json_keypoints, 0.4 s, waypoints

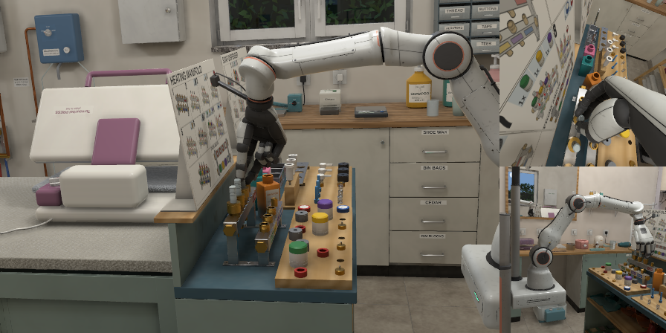R 733 -84 1038, 30 27 -91, -20 -92 -34, 8, tips 18 54 175, 33 80 176, 8 87 178, -14 58 84, -30 58 76. Base. Camera 450 1349 1435, 17 -95 -25, -98 -17 -5
{"arm": {"points": [696.7, -116.3, 1148.1, 736.1, -70.9, 1043.3, 730.3, -96.8, 1033.7], "thumb": [17.7, 53.9, 175.1], "index": [33.1, 79.7, 176.0], "middle": [8.5, 87.1, 177.9], "ring": [-13.9, 58.0, 84.0], "little": [-30.0, 57.8, 76.3]}, "base": [0.0, 0.0, 0.000]}

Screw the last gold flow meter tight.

{"arm": {"points": [686.2, -82.5, 1147.5, 742.0, -78.8, 1040.9, 726.1, -88.9, 1034.1], "thumb": [26.9, 77.7, 166.4], "index": [31.2, 73.8, 173.8], "middle": [7.7, 70.9, 170.9], "ring": [-14.4, 59.2, 80.0], "little": [-30.3, 59.3, 72.4]}, "base": [-0.1, -0.1, 0.000]}
